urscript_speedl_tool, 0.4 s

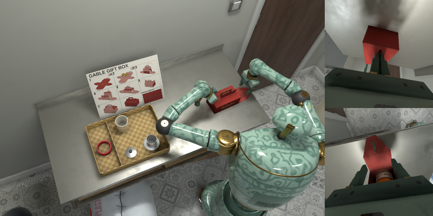R 549 1495 1039, -9 99 -5, 42 -1 -91, 69. L 347 1459 942, 52 82 25, -44 0 90, 3. Base. Camera 1561, 2 86 51, 100 -2 0

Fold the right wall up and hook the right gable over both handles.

speedl(in_tool([0.027, 0.000, 0.059, 0.00, 0.24, -0.01]), a=5) # right
rq_move(0) # right
speedl(in_tool([0.000, 0.000, 0.000, 0.00, 0.00, 0.00]), a=5) # left
rq_move(255) # left
set_base([0.000, 0.000, 0.000])
